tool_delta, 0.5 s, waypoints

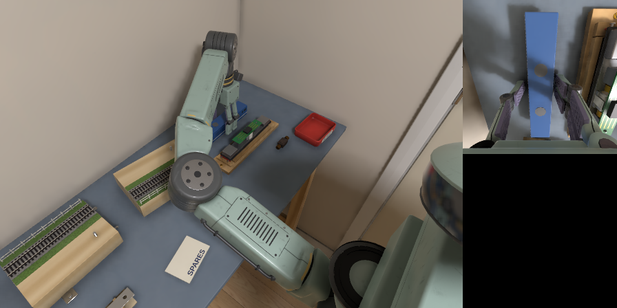R -21 613 692, 0 100 0, 79 0 -62, 55. Base. Camera 636, 1 74 67, 100 -1 0

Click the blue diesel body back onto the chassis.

R500500500500500500475 B500500500
